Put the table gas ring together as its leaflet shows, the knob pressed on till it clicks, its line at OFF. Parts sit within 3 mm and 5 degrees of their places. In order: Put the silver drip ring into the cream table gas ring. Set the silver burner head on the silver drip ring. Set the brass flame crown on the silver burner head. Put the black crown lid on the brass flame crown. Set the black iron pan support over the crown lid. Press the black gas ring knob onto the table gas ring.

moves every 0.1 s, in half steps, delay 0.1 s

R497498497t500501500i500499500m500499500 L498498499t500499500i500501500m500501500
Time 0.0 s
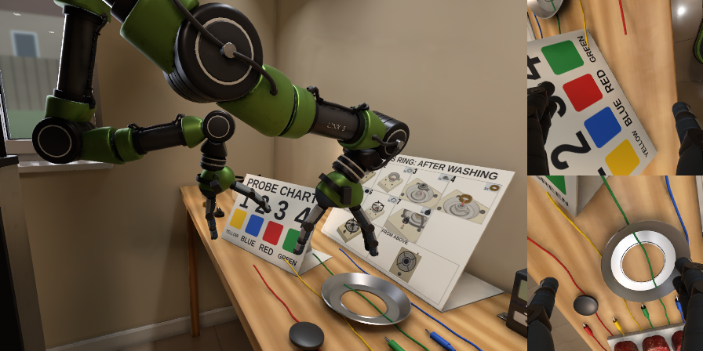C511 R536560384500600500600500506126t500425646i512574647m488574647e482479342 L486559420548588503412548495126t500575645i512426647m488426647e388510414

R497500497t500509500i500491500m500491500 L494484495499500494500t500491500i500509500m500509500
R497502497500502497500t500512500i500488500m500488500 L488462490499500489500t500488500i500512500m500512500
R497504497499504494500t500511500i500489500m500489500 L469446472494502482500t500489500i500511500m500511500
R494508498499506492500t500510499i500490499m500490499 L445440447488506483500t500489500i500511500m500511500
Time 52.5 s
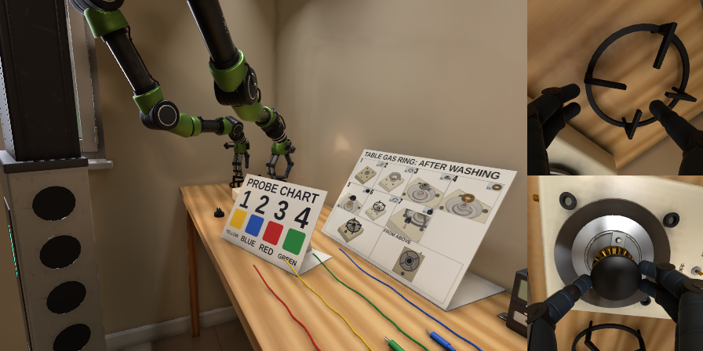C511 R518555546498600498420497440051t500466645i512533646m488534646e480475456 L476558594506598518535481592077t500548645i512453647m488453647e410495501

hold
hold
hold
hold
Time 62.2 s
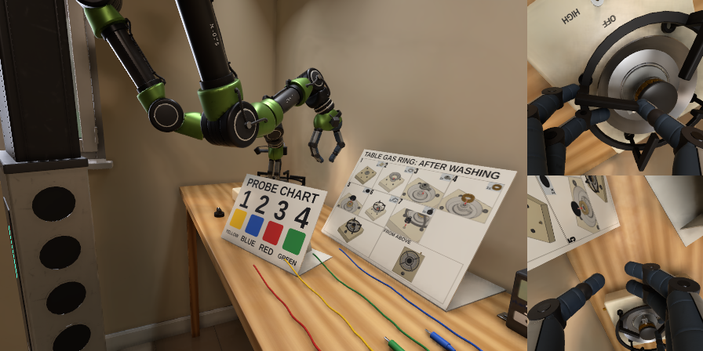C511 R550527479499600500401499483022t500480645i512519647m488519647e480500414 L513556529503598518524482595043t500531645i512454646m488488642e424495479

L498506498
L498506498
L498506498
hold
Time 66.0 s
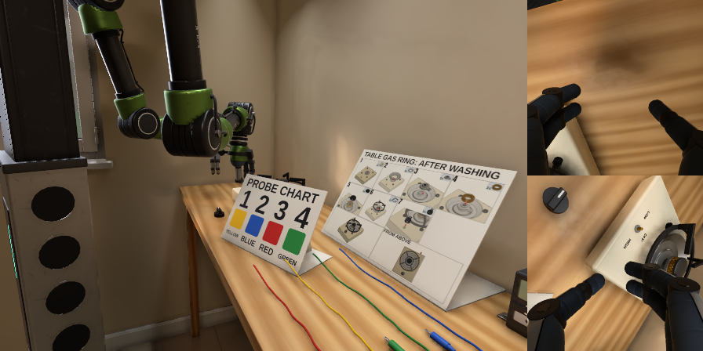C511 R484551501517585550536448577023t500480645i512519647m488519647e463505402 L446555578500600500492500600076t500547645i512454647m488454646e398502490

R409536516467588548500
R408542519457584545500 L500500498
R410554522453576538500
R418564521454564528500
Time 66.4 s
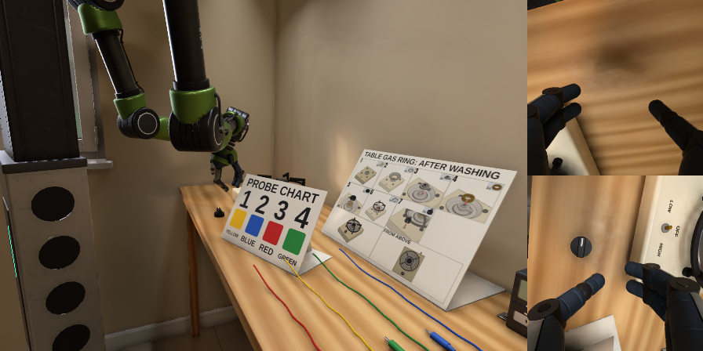C511 R469558503513596526579474555023t500480645i512519647m488519647e463503411 L446555578500600500492500600076t500547645i512454647m488454646e398502490

R441564513462544518500
R465556508473524510500
R484536501
hold
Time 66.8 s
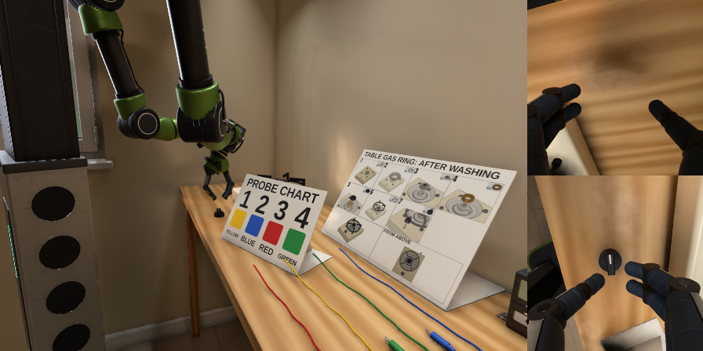C511 R460568506507600504592492538023t500480645i512519647m488519647e463499424 L446556578500600500492500600076t500547645i512454647m488454646e398502490

hold
R500500498500500502500
hold
hold
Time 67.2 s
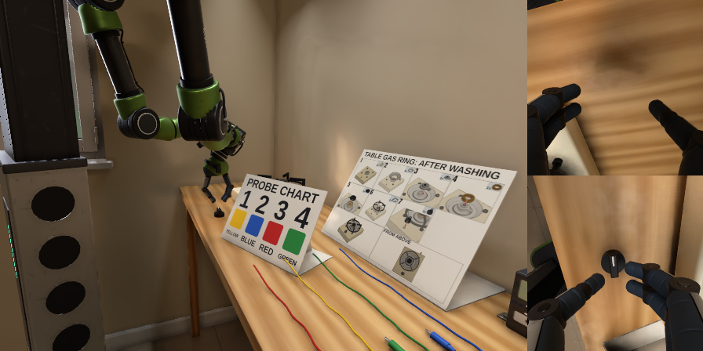C511 R460569505506600502592494538023t500480645i512519647m488519647e463499426 L446556578500600500492500600076t500547645i512454647m488454646e397502490

R502520498
R503540495
R503552495
R501550496t500504500i500495500m500496500
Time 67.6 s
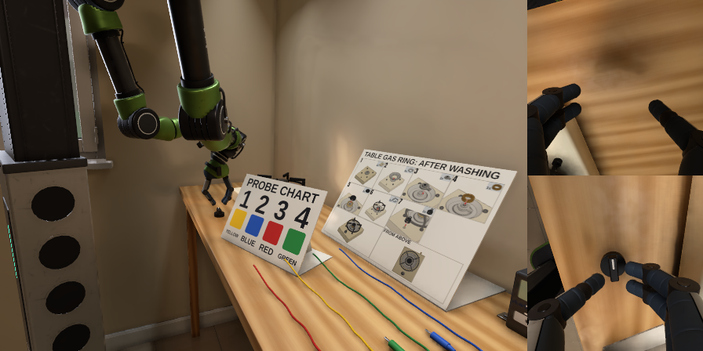C511 R460573506505600502592494538023t500480645i512519647m488519647e464498426 L446556578500600500492500600076t500547645i512454647m488454646e398502490

R499536496m500495500
R499522496t500505500i500494500m500495500
Rt500505500i500494500m500495500
Rt500505500i500494500m500495500
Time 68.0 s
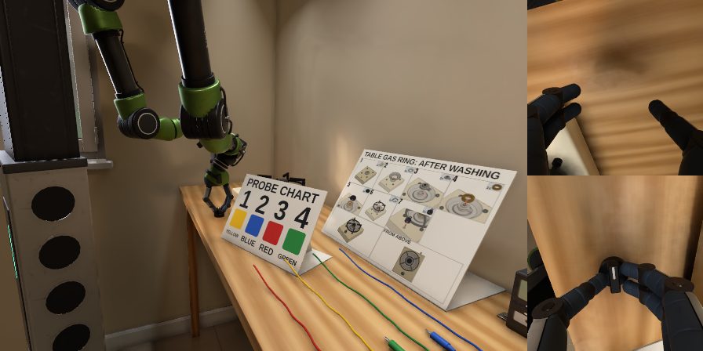C511 R460579505505600502592494538013t500484645i512514647m488515647e464497428 L446556578500600500492500600076t500547645i512454647m488454646e398502490

Rt500505500i500494500m500495500
Rt500501499i500498499m500499499
Rt500510496i500491496m500492497
Rt500519490i500484492m500485493 L500498498
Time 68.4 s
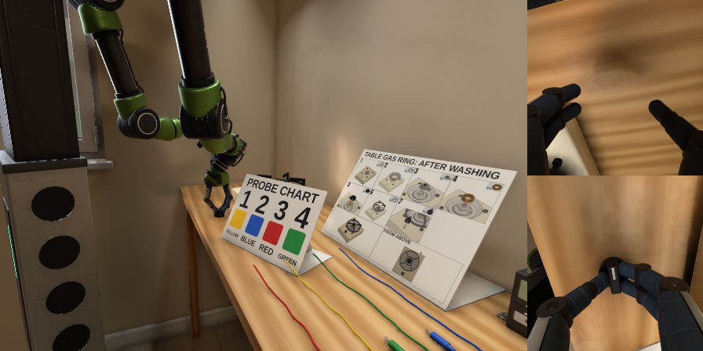C511 R460579505505600502592494538009t500486646i512511647m488513647e464497428 L446556578500600500492500600076t500547645i512454647m488454646e398502490

Rt500525486i500480490m500480491
hold
Ri500479490m500480491
Rt500523488
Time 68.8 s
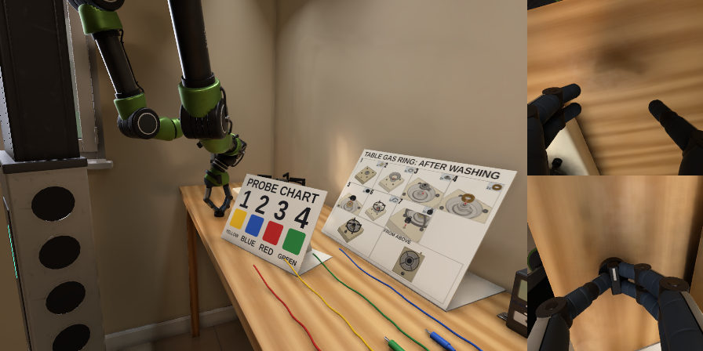C511 R460579505505600502592494538006t500488644i512511647m488512646e464497428 L446556578500600500492500600076t500547645i512454647m488454646e398502490

hold
hold
R502498498
R503498495
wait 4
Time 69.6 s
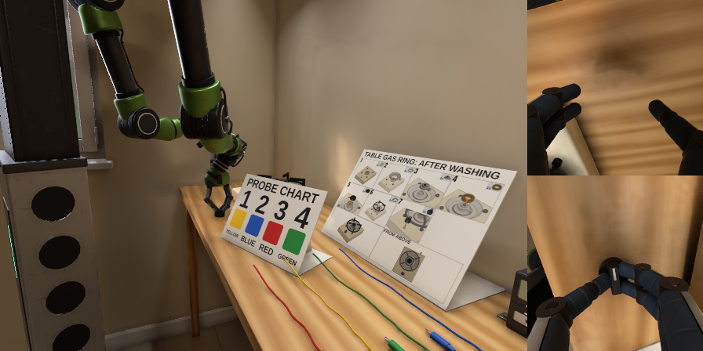C511 R460579505505600502592494538006t500488644i512511647m488512646e464498428 L446556578500600500492500600076t500547645i512454647m488454646e398502490

R500474498
R502446500502504500500
R507406509502520500500
R517382518500540498500
R529386532500564498500
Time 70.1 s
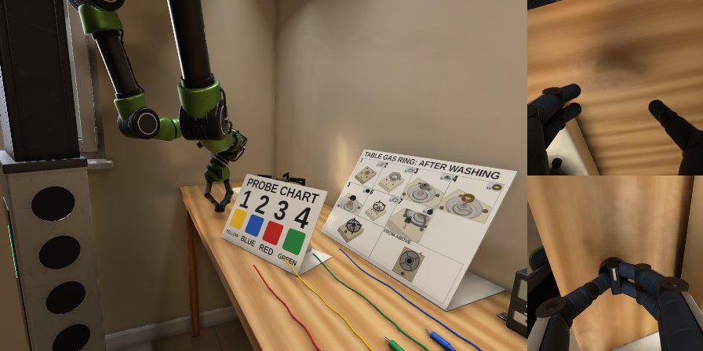C511 R461573506506600503593494535006t500488644i512511647m488512646e464498426 L446556578500600500492500600076t500547645i512454647m488454646e398502490

R539406540500584500500
R542436548500596500500
R545458552500602500500
R545472554500602500500
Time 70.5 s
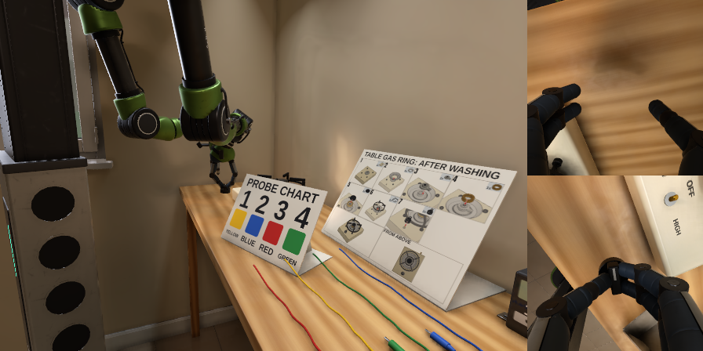C511 R466557512507600500600493496006t500488644i512511647m488512646e466498426 L446556578500600500492500600076t500547645i512454647m488454646e398502490

R545478552502604500500
R545484552502604500500
R544488550502602500500
R542496548502596500500
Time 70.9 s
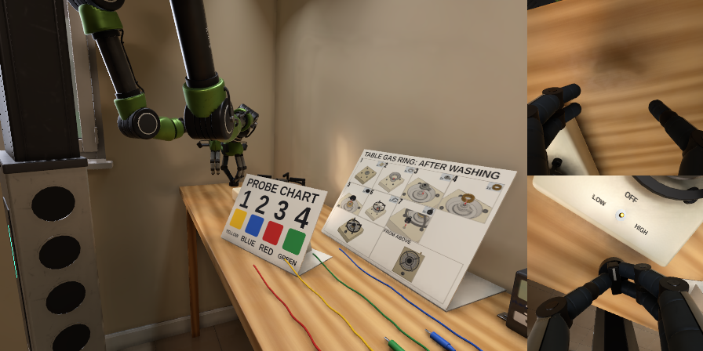C511 R473553520506600496582492443006t500488644i512511647m488512646e467497428 L446556578500600500492500600076t500547645i512454647m488454646e397502490

R537504543502584500500
R527518530502562500500
R517524520502540500500
R507520509502522500500
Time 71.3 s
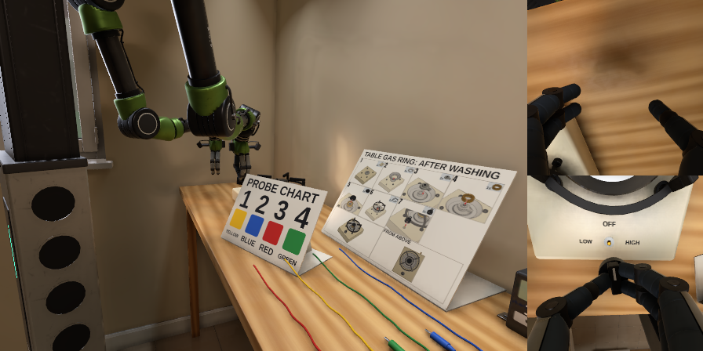C511 R479554528503600493546492411006t500488644i512511647m488512646e468496431 L446556578500600500492500600076t500547645i512454647m488454646e397502490

R502512502
hold
Rt500522489i500479489m500479490
hold
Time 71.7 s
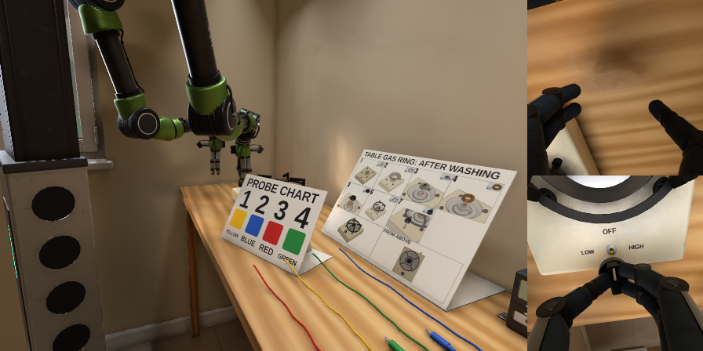C511 R480556529503600494537493407006t500488644i512511647m488512646e468496431 L446556578500600500492500600076t500547645i512454647m488454646e397502490

hold
R511504502
R521510505498502498500
R530512507
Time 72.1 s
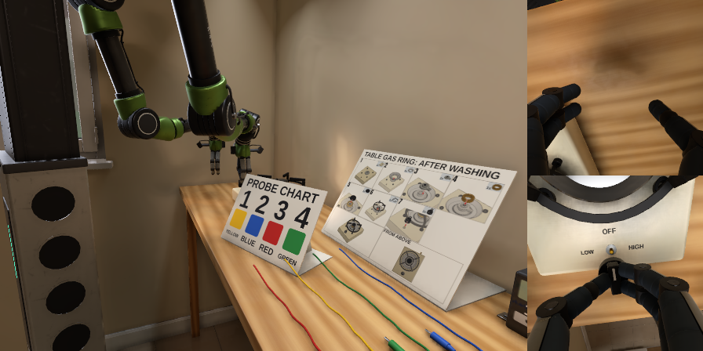C511 R481557529503600494537493407006t500488644i512510646m488511646e468496432 L446556578500600500492500600076t500547645i512454647m488454646e397502490

R528512508496502499500
R521508505
hold
hold
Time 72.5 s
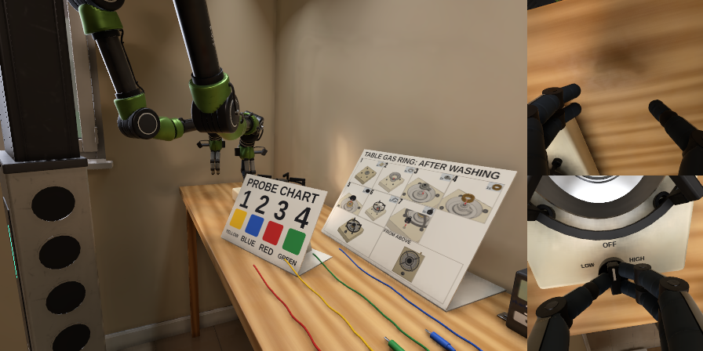C511 R485559531503600492536491407006t500488644i512510646m488511646e470494435 L446556578500600500492500600076t500547645i512454647m488454646e397502490

hold
R500496498
hold
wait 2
R500500498
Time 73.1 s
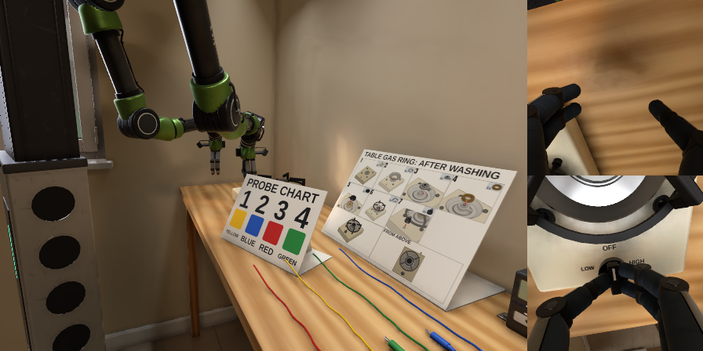C511 R485559531503600491536491407006t500488644i512510646m488511646e470493435 L446556578500600500492500600076t500547645i512454647m488454646e397502490

R500506498
R500508498
R499512496
R499512496
R499512496
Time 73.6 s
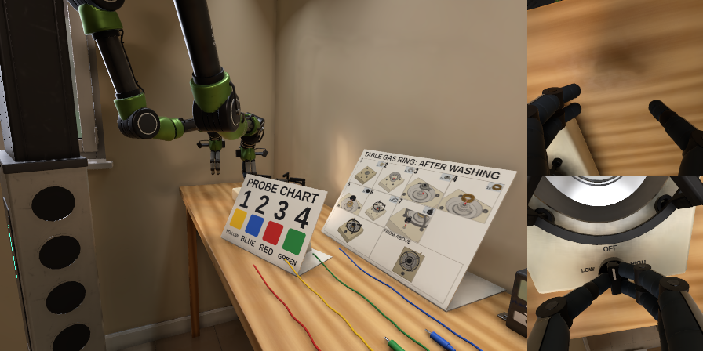C511 R485560531503600491536491407006t500488644i512510646m488511646e470493436 L446556578500600500492500600076t500547645i512454647m488454646e397502490

R500512498
R500512498
R499510496
hold
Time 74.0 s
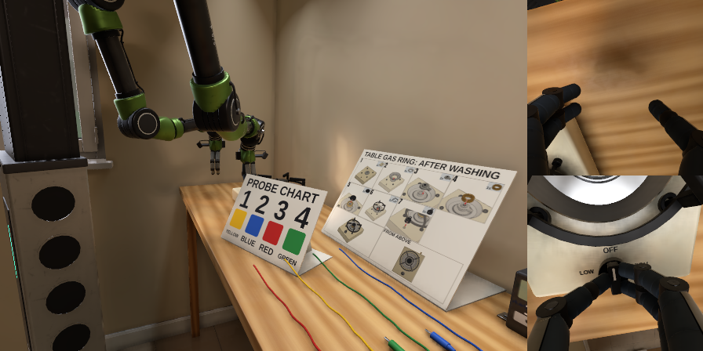C511 R485563531503600491536491407006t500488644i512510646m488511646e470493436 L446556578500600500492500600076t500547645i512454647m488454646e397502490

hold
hold
hold
R502506498t500531482i500471484m500472484
R502514498t500533479i500470482m500470482
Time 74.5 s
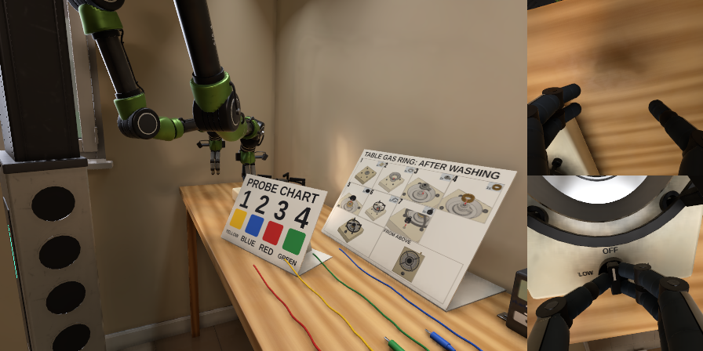C511 R485563531503600491536491407006t500488644i512510646m488511646e470493436 L446556578500600500492500600076t500547645i512454647m488454646e397502490

R502520498i500469482
R501528496
R501530496
R501534494t500533477i500470483m500471484
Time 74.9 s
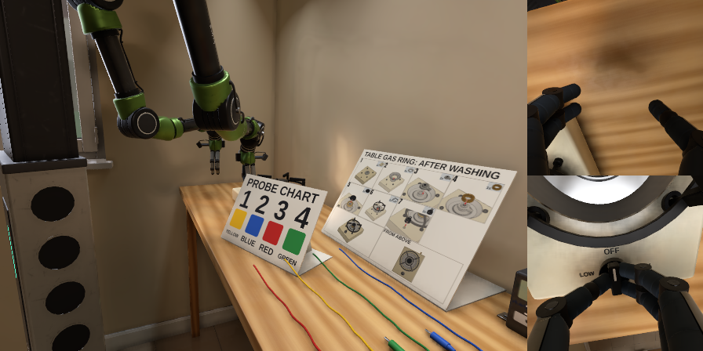C511 R485564531503600492536491407005t500489644i512511646m488511646e471492437 L446555578500600500492500600076t500547645i512454647m488454646e398502490

R501534494
R501530494
R501522494
R503512493
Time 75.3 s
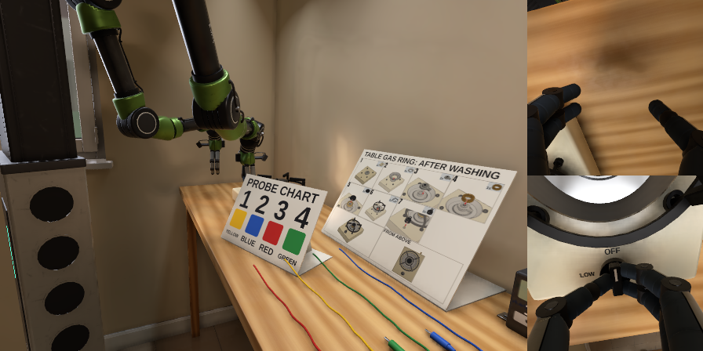C511 R485564532504600492536492407005t500490643i512512646m488512646e471492437 L446555577500600500492500600076t500547645i512454647m488454646e398502490

R503502493
R501492494
R501492494
hold
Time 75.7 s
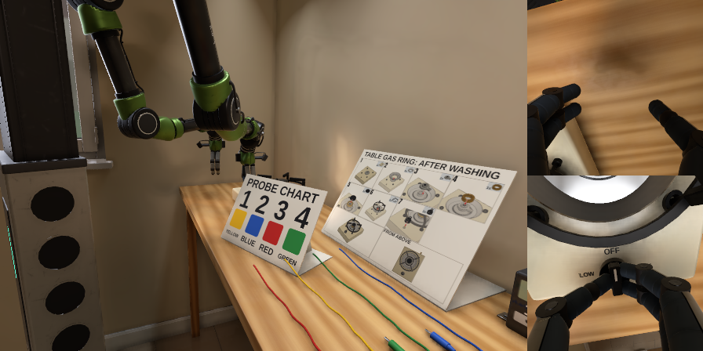C511 R485564531503600491536491407005t500490643i512511646m488512646e471493437 L446556578500600500492500600076t500547645i512454647m488454646e398502490

hold
hold
R501492496t500526485i500477489m500477489
Rt500510496i500492497m500492497
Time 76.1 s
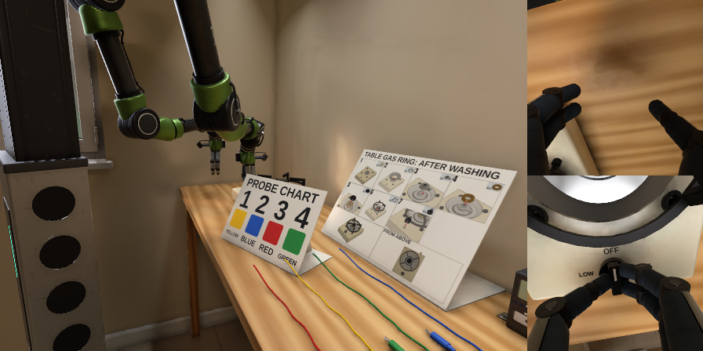C511 R485564531503600491536490407005t500489643i512511646m488512646e470493436 L446556578500600500492500600076t500547645i512454647m488454646e397502490

R501490496t500499500i500501500m500501500
R501486496t500499499i500502500m500502500
R501464496t500498499i500504500m500504500
R504442489t500502499i500500499m500500499
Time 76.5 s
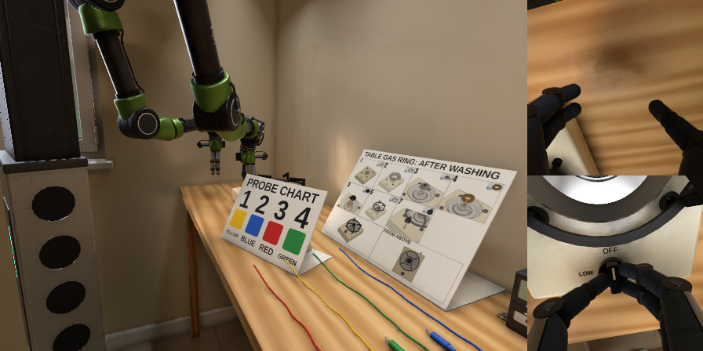C511 R485563531503600491536491407010t500486644i512513646m488513646e470493436 L446556578500600500492500600076t500547645i512454647m488454646e397502490

R519422467502500502500t500497500i500505500m500505500
R537412439504498501500t500486501i500514500m500513500
R555420410505498503500t500478502i500522501m500521501
R566432392507496503500
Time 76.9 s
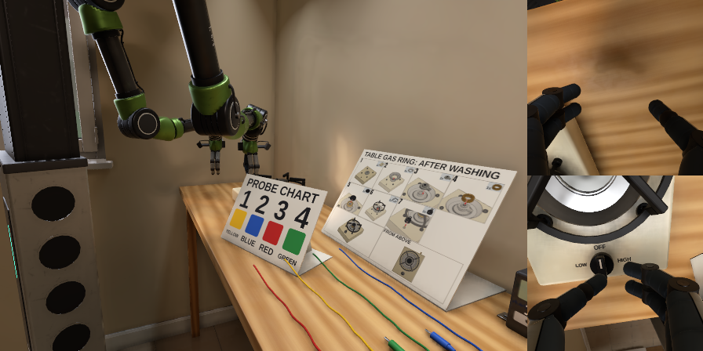C511 R489551526503600493536493407026t500479644i512521646m488521646e471495431 L446556578500600500492500600076t500547645i512454647m488454646e398502490

R574446381t500489501i500511500
R576456377505496503500t500495500m500505500
R577462374505496503500
R577468374507496503500
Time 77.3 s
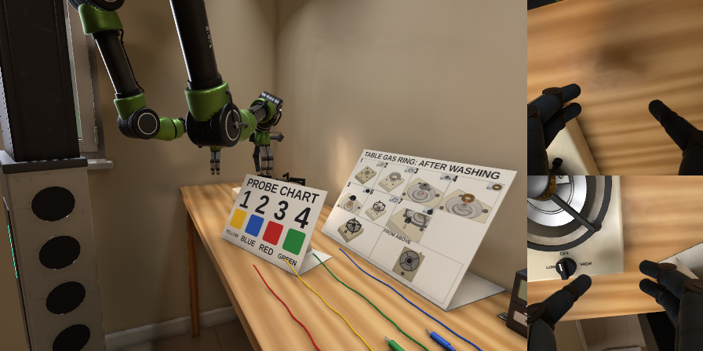C511 R500542508501600497538497408054t500464645i512535647m488535647e471501417 L446555578500600500492500600076t500547645i512454647m488454646e397502490

R576476379506496501500
R569488388504496501500
R553506413502496502500
R533518442
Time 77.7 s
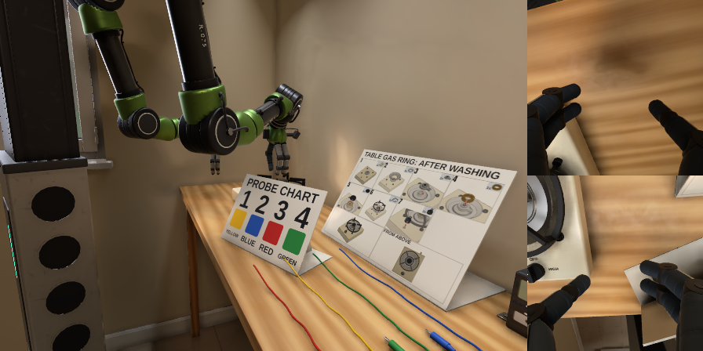C511 R512539490500600501540500409056t500463645i512536647m488536647e471504406 L446555578500600500492500600076t500547645i512454647m488454646e398502490

R517520469
R508512487500500500500
hold
hold
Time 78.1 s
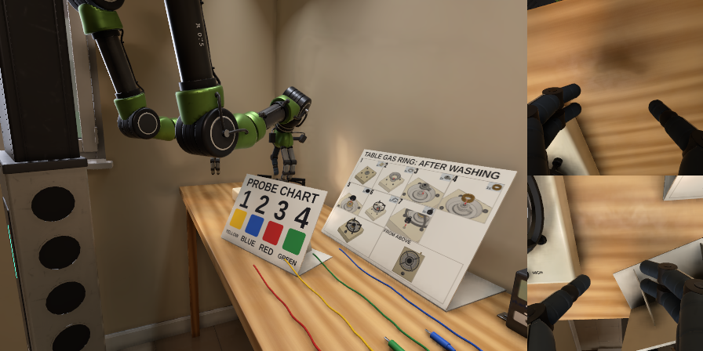C511 R515541485499600501541501409056t500463645i512536647m488536647e470504402 L446555578500600500492500600076t500547645i512454647m488454646e398502490

hold
hold
hold
hold
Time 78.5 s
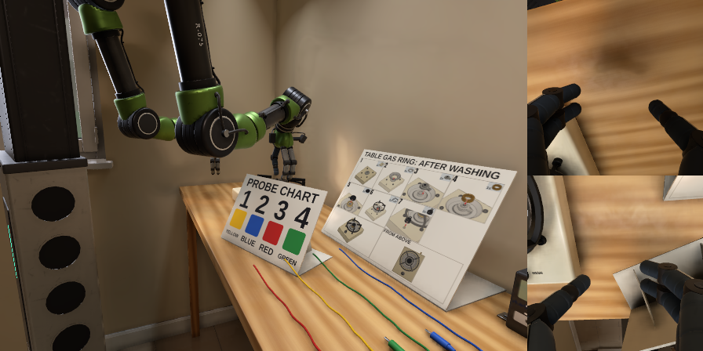C511 R515542484499600501541501409056t500463645i512536647m488536647e470504402 L446555578500600500492500600076t500547645i512454647m488454646e398502490

hold
hold
hold
hold
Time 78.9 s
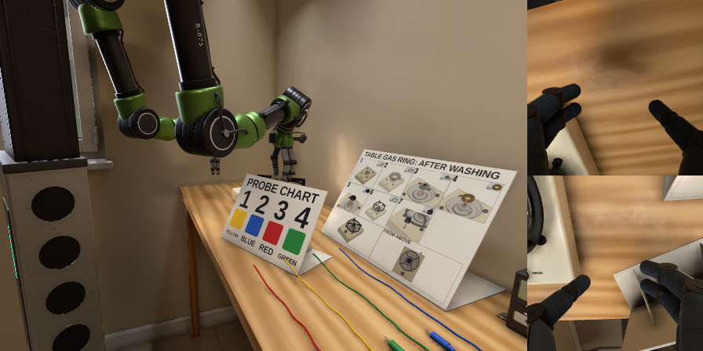C511 R515542485499600501541501409056t500463645i512536647m488536647e470504402 L446556578500600500492500600076t500547645i512454647m488454646e398502490

done
